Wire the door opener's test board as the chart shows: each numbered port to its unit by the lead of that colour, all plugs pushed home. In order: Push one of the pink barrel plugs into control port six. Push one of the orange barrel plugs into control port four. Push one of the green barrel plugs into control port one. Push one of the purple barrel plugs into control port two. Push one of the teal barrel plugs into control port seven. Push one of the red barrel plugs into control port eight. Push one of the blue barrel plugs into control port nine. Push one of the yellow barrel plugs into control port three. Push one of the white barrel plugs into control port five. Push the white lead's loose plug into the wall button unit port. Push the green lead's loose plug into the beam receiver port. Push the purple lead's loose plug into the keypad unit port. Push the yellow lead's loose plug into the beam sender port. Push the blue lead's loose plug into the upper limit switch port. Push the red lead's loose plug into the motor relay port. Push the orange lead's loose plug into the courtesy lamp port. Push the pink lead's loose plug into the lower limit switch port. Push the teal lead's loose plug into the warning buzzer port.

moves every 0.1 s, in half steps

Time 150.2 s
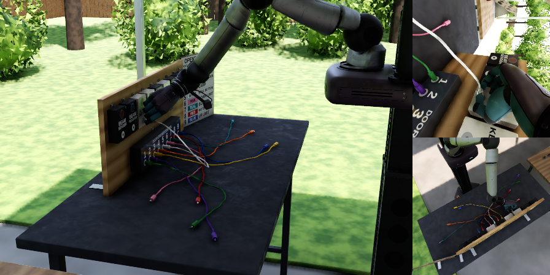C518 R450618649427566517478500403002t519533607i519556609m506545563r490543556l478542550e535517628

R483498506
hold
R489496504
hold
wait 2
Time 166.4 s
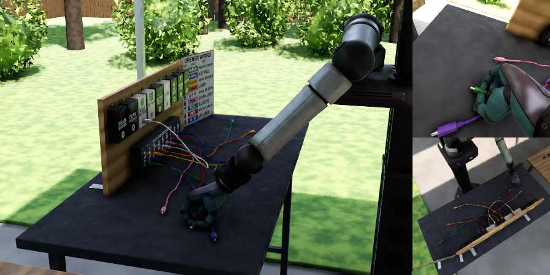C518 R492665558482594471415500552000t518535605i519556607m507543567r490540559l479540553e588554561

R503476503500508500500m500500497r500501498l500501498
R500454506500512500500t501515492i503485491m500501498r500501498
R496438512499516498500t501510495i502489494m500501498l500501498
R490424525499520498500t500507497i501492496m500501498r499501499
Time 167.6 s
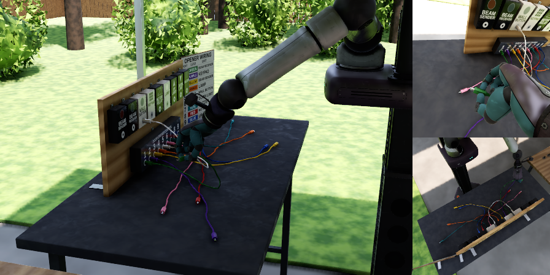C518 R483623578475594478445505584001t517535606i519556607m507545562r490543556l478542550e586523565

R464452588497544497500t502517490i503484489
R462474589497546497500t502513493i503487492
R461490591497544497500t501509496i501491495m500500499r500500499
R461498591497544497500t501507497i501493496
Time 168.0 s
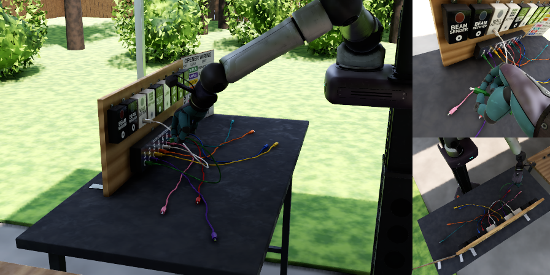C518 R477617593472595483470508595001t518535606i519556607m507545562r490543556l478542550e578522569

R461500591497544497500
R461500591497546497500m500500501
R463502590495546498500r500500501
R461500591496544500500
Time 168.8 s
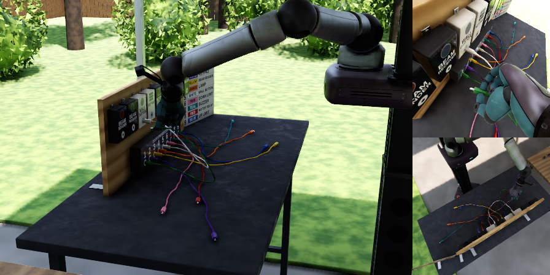C518 R462618624468595494522513597001t518535606i519556608m507545563r490543556l478542550e555531583

R453512534498518501500
R463512522498510501500t501509495i502490494l500500501
Rt501508496i502491495
Ri502492496
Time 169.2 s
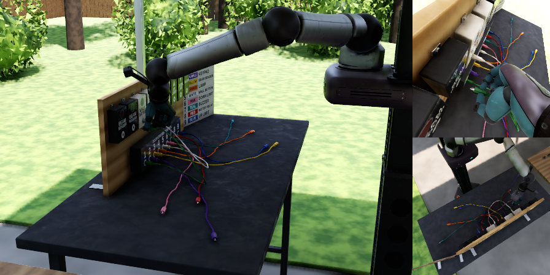C518 R455620629468595496530514594001t518535606i519556607m507545563r490543556l478542551e547536590

Rt501507497
hold
hold
hold
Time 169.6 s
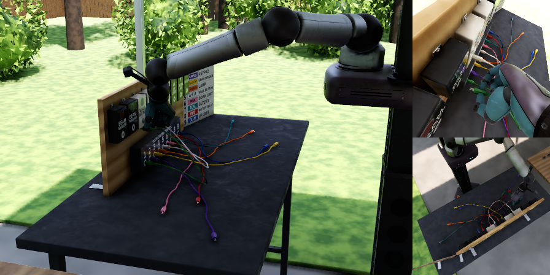C518 R455620629468595496530514594001t518534606i520556608m507545563r490543556l478542551e547536590

R501498502500502500500
R492496503501506502500
R485496506501508504500
R479498508501510504500
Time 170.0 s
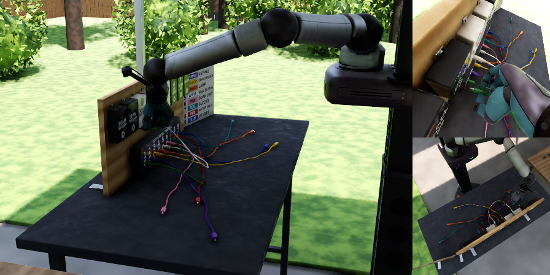C518 R453620629467594497532514594001t518534606i520556608m507545563r490543556l478542551e546537591

R480498510501510504500
R481498507
R487498505499504503500
R489498504
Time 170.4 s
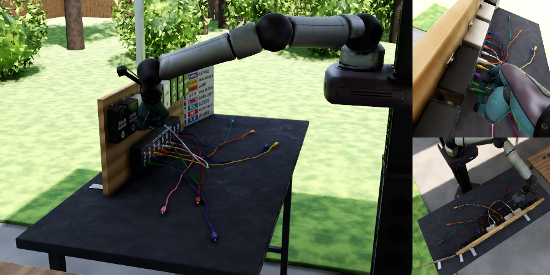C518 R450620630466594499536514592001t518534606i520556608m507545563r490543556l478542551e544540595

R491498505
R493498505500500500500
R492496503
R492496503t502509496i501490494
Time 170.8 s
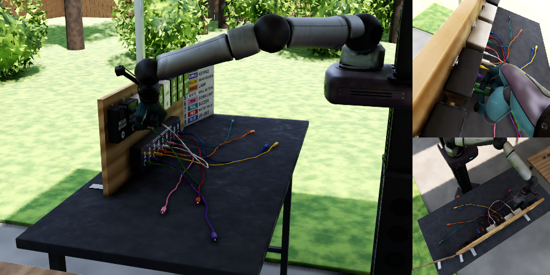C518 R448620631465594499537514592001t517535606i520556608m507545563r490543556l478542551e542541597

R492498503t502511495i501488493
R491498503t502513493i501487491
R489498504t503514492i501485490
R489496504t503516492i502484489
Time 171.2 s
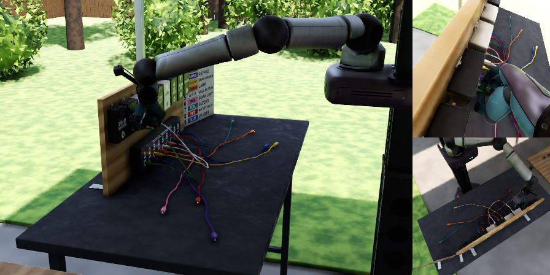C518 R447620631465594499537514592001t517535605i520556607m507545563r490543556l478542551e541542598

R489496504t504516491i503483489
R487498505
R487498505
R487498505
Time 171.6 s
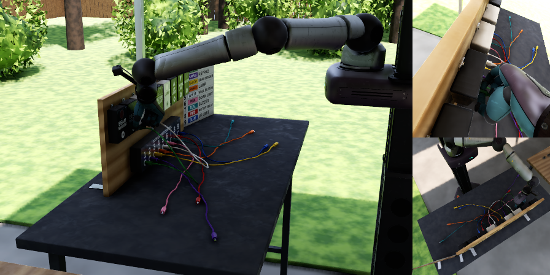C518 R446620631465594500537514592000t516535605i519556607m507545563r490543556l478542551e541543599

R489498506
hold
hold
hold
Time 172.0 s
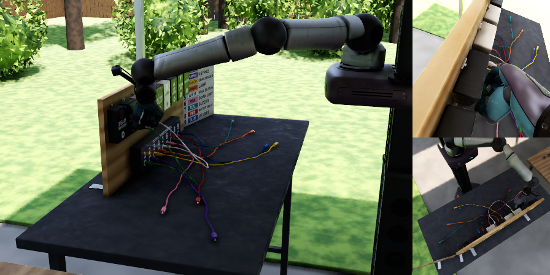C518 R446620631465594499537514592000t516535605i519556607m507545563r490543556l478542551e540543600

R497496503t503508496i502491495
R501496502t501500500i500499500
R502498499t500498500i500502500
R502498499t500495502i499503500
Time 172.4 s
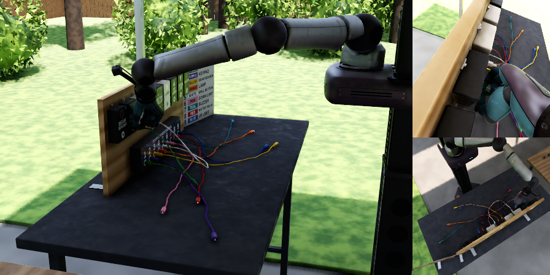C518 R446620631465594499537514592002t516535605i518558608m507545563r490543556l478542551e541543599

R504498500t500495500i500503499
R506494500t500497500
R515482499t500500499i499503500m500500501r500500501l500500501
R521468494t501501500m500499505r500498503l501498503
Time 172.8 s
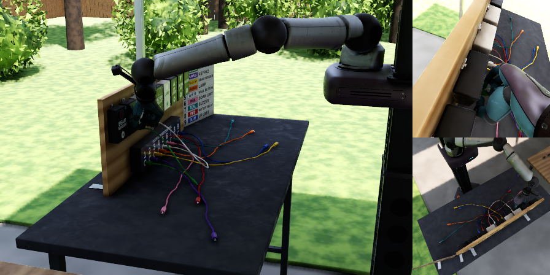C518 R446619631465594499536514592008t516530606i518561607m507545563r490543556l478542551e541542598

R538456486500494500500m500498507r500499503l501497504
R550454473502486499500t501500501m500498508r500498506l501499504
R554466456502474499500m500500506r500499504l500500502e562456430
R550482445502464499500r500500503l500500502e565464433
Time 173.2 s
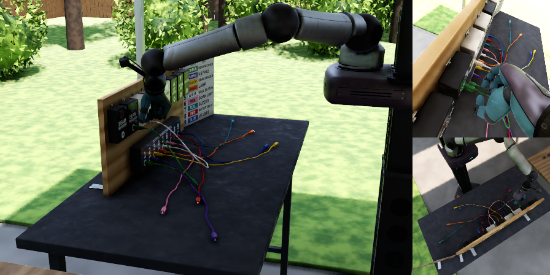C518 R453612626466594497529514595007t517531606i518563607m507543572r490541562l478540556e549533589

R546494440503458501500t501500500m500500502r500500502l500500502e565466440
R544498439504456500500r500500502
R545500436504454500500m500500501r500500502l501500502
R544504435504454500500r500500502
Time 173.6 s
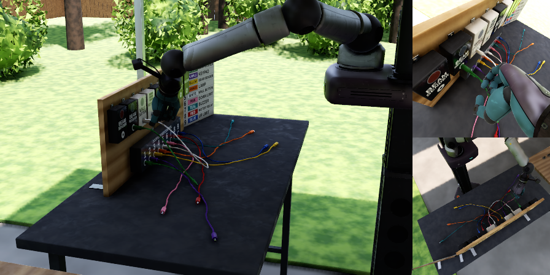C518 R460612615467594490504512599008t518531606i518563607m507543574r490541565l478540558e560527579

R545508432503454501500
R547518431503454501500r500499501l500499501
R548524429503454501500
R548532427503454501500
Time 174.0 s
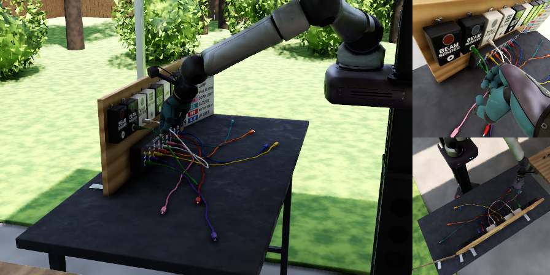C518 R468615603471594483476510597008t518531606i518563607m507543574r490540566l478539559e570522574

R549534424503456501500
R549538426503456501500
R549538426503454503500
R549538426501454504500
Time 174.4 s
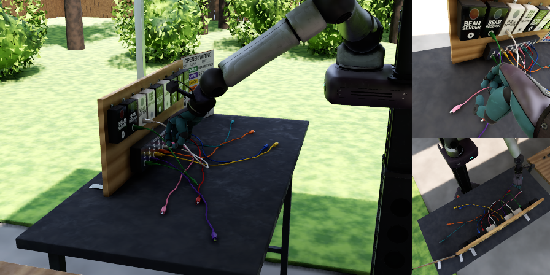C518 R476622589475594477451508587008t518531606i518563607m507543574r490540566l478539560e577520570

R549538424501454504500
R549536424501454502500
R549536424501454502500
R549536424501454504500
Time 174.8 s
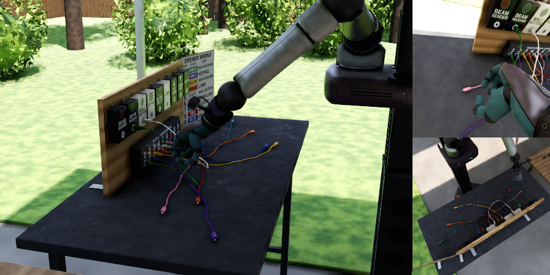C518 R484628575481594472428506569008t518531606i518563607m507543574r490540566l478539560e581519568

R549538424501454504500
R549538426501454504500
R547538425501454502500
R547538425501454502500
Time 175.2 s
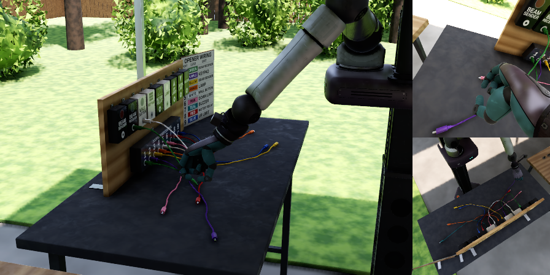C518 R493635561488594469412504547008t518531606i518563607m507543574r490540566l478539560e583520567

R547538425499454503500
R548538427499454503500
R543542433499454503500
R536548442500456504500
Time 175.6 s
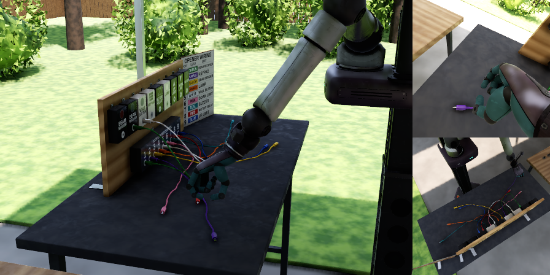C518 R500642548495594467402503521008t518531606i518563607m507543574r490540566l478539560e581522567

R528558460499456503500
R518562474499458503500
R507556491497464503500
R503544497497474503500
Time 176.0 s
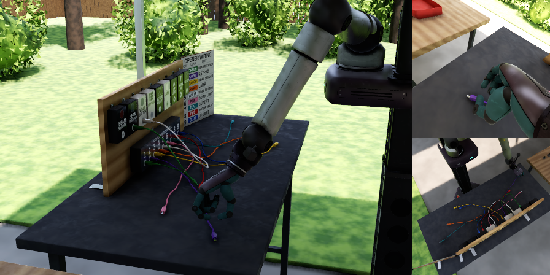C518 R504653542502594466400501495008t518531606i518563607m507543574r490540566l478539560e573528570

R503526501498484501500
hold
hold
hold
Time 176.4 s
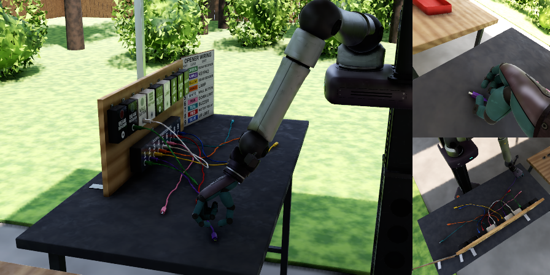C518 R504657542504594466401500488008t518531606i518563607m507543574r490540566l478539560e569530572

hold
hold
R501512502t500498500i500502500
R501524502
R501534504501502502500e507538489
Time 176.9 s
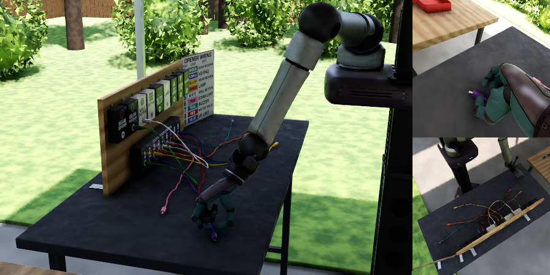C518 R504659542504594466401500489010t518529606i518565607m507543574r490540566l478539560e568532572

R501532504e510538488
R503528501e510538488
R501524502e504528494
Re499518498
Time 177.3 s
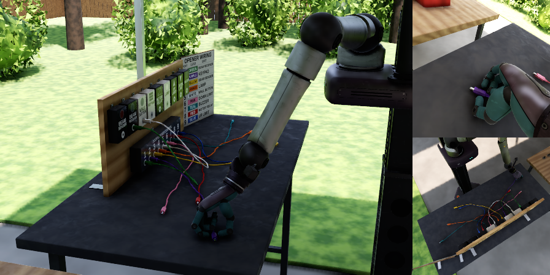C518 R504664542503594466401500489011t518529606i518565607m507543574r490540566l478539560e569538570

R503506501
hold
R503502501
Rt499499501
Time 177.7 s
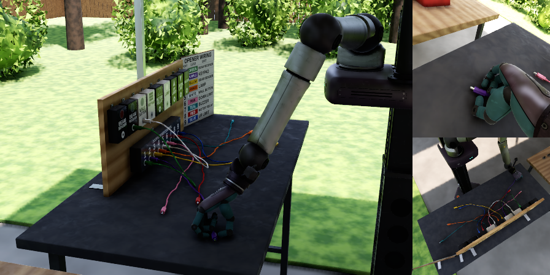C518 R504664542503594466401500489010t518529606i518565607m507543574r490540566l478539560e569539570

hold
Rt499504501i500496501
hold
Ri501495500
Rt500503500i501495500
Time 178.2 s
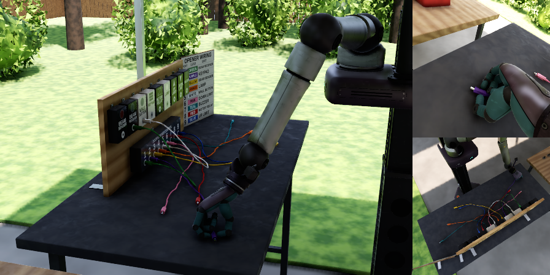C518 R504664542503594466401500489005t518532606i518560608m507543574r490540566l478539560e569539570

Ri501495500
Rt500502500i500495500
Rt500501499i500497498
Rt500508495i501492494m500500498r500500497l501501498
Rt501515492i503486491m500500497
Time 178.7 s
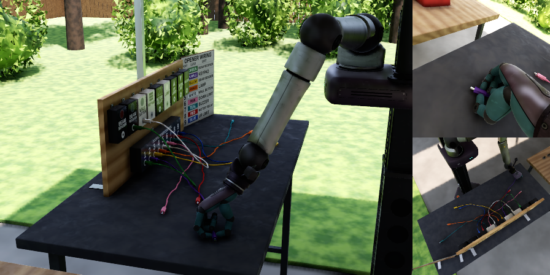C518 R504665542503594466401500489001t518534605i519557607m507543574r490540566l479539559e569539570

Rt501516492i503485491m500500497r500500497l501501497
Rt502516492i503484491m500500497r500500497
Rt502517491m500500497r500500497l500500498
Rm500500497r500500497l500500498
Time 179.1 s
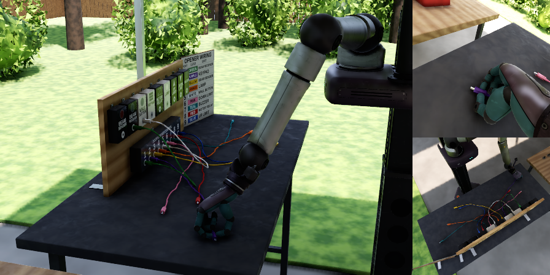C518 R504665542503594466401500489000t518535605i519556607m507544569r490540562l479540556e569539570

Rm500500497r500500497l500500498
hold
Rm500500497r500501497l500501498
R503498501
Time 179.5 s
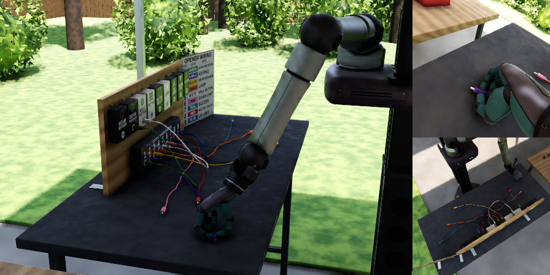C518 R504665542503594466401500489000t518535605i519556607m507544566r490540558l478541553e569539570

R503486503499506498500
R504472505499512498500i503484490m500501498r500501499l500501498
R506462517500518500500t501513493i502487492
R513462536502520499500t501508496i501491496m500501498r499501498
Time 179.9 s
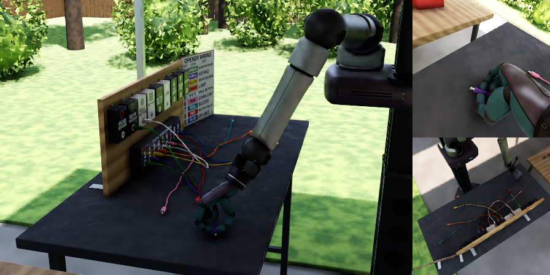C518 R504661544501594466400500497000t518535605i519556607m507545563r490541557l478542551e571536569

R521466569502522499500t501507497i501493497r499501499e532468488
R529470596501524497500e523468494
R534474620499528498500r500501500
R538476627499528498500t501509495i502490494
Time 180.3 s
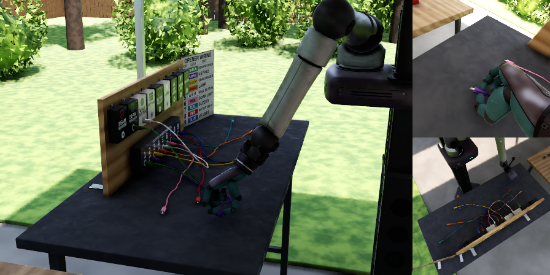C518 R509655560497594466401501512001t518535606i518556608m507545562r490542556l478542551e576529568

R538476631501530497500t501511494i502489493
R539478633501530497500t501513493i503487492
R539478633501532497500t501515492i503486491e492478512
R541482634501532497500t502516491i504484490e487486511
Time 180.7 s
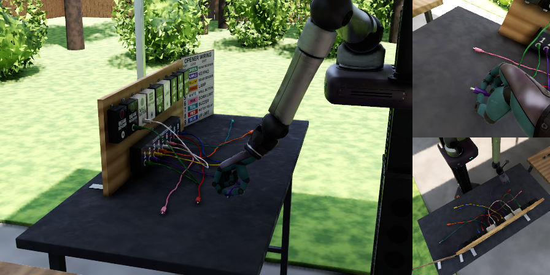C518 R516652583492594467405503530001t518535606i519556608m507545562r490543556l478542551e575524570

R539482633501534497500t502514492i503486491e483488513
R539484633499536498500t502516491i503485490e471492519
R536482632499538498500t501512494i502488493r500501499e466492523
R532478631499540496500t500508497i501492496e462488529
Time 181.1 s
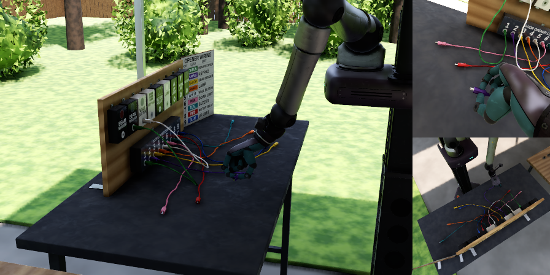C518 R522649606487594470414504550001t518535606i521556608m507545562r490543556l478542551e570522573

R520464623500544496500t501507497i500493496e465470537
R507450611499546496500e471450543
R488430590499546498500t502509496i502492495e487426545
R475418571499546496500t501508496e507412542
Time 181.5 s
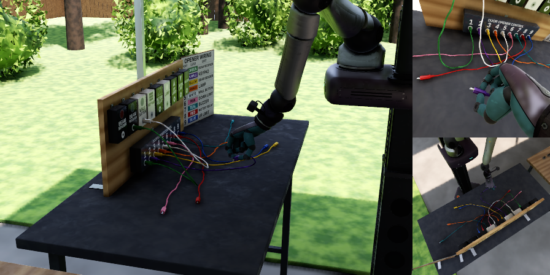C518 R522640625481594473430506572001t518534606i520556608m507545562r490543555l478542551e564515580

R461406555499546496500e528404536
R453404547499548496500e541414525
R445410546499548496500t501510495i500490494
R437422549499548496500t502512494i501488493
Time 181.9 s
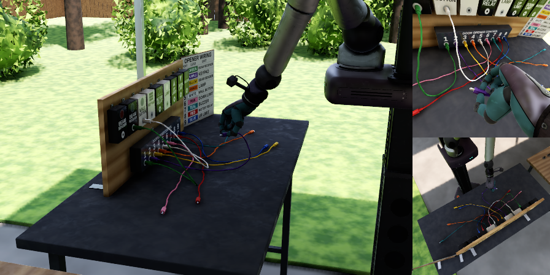C518 R513624634476595478454509588001t518534606i518556608m507545562r490543555l478542551e570499586

R428442552499548498500t502514492i502487491
R422458559499548498500t502513493i503488493
R415476564497546499500t501508496i501492496
R411488569497546499500i501493496
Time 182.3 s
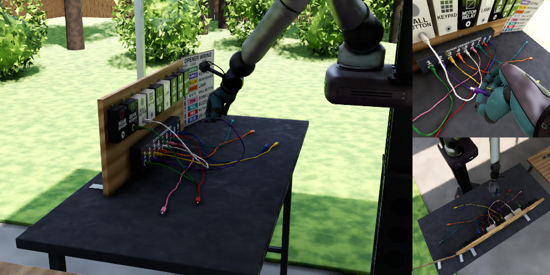C518 R499617644472595485481510598001t518535606i518556608m507545562r490543555l478542551e568500586

R406498573497546499500t501509496i502491495
R404502574497548499500t501511494i502489493
R403502572497548499500t502513493i503487492
R406504569497546499500t502515492i503486491
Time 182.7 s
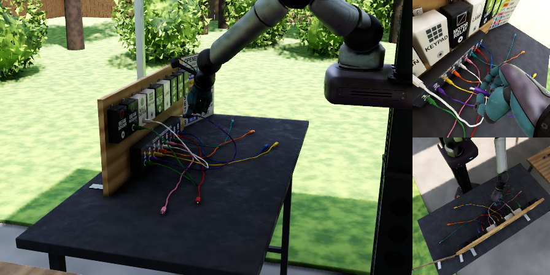C518 R481617657469595492510512599001t518535606i519556608m507545562r490543555l478542551e556513589

R415506559498538501500t502516491i503485490
R426508549498532501500t502517490i503484489
R438510534498522501500
R449512523498516501500
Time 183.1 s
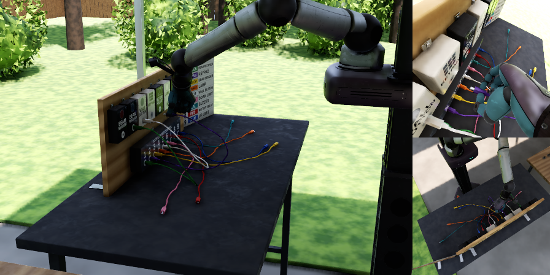C518 R468619665469595496528513595000t518535606i520556608m507545562r490543555l478542551e546524596

R467510514
hold
Rt502515492i502485491
Rt501511495i501489494
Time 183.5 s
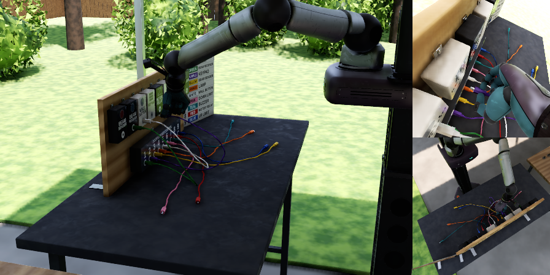C518 R465620666468595497530513594000t518535606i519556608m507545562r490543555l478542551e543528599

Rt501507497i501493496
hold
R498498501500502500500
R486496503501504502500
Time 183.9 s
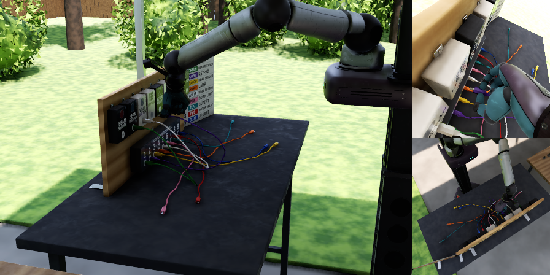C518 R464620666468595497531513594001t518535606i520556608m507545562r490543555l478542551e543528599

R472496506501506504500
R471496509
R477498508500504504500
R485498506
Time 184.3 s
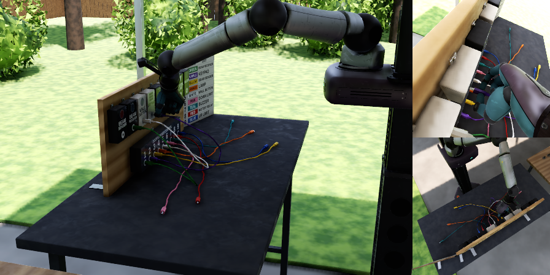C518 R460620667466594498533514593001t518535606i520556608m507545562r490543555l478542551e541531602

R491498503
R492498503
R492498503
R490498502t502508496i501491495
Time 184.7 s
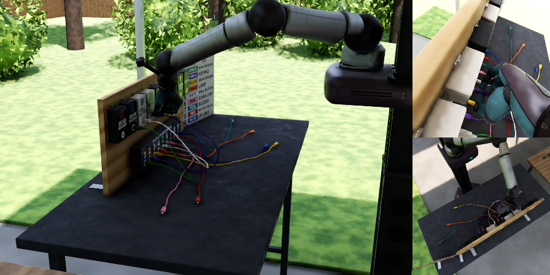C518 R458620668466594498534514593001t518535606i520557608m507545562r490543555l478542551e540532603

R491498503t502510495i501489494
R490498502t502512494i501488492
R488496502t502513493i501486491
R487496500t503515492i502485490
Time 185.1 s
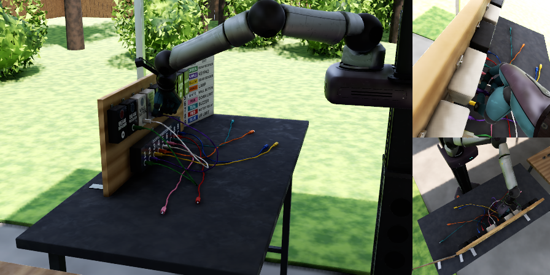C518 R457620668466594498534514593000t517535605i520556608m507545562r490543555l478542551e539532604

R485496501t503516491i502483489
R485496501
R484496502
R484496502
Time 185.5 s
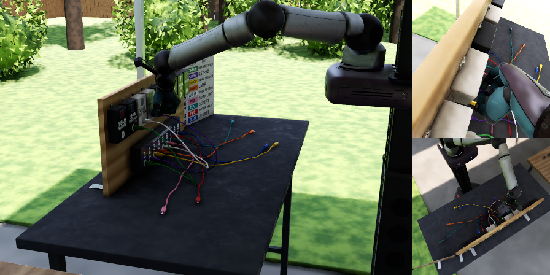C518 R457620668466594499534514593000t517536605i519556607m507545562r490543555l478542551e539533604

hold
R487496500500498500500
hold
hold
hold
